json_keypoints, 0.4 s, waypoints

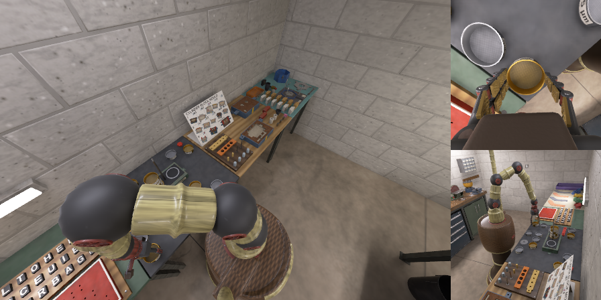R 347 328 48, 0 0 -100, -71 -71 0, 77. Base. Camera 25 140 960, 40 -48 -78, -77 -64 1
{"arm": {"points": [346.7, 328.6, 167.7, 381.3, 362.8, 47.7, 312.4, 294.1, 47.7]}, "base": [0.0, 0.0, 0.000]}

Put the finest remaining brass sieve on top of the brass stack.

{"arm": {"points": [436.8, 252.3, 271.5, 474.8, 275.3, 151.5, 398.5, 229.6, 151.6]}, "base": [-0.1, 0.0, 0.000]}
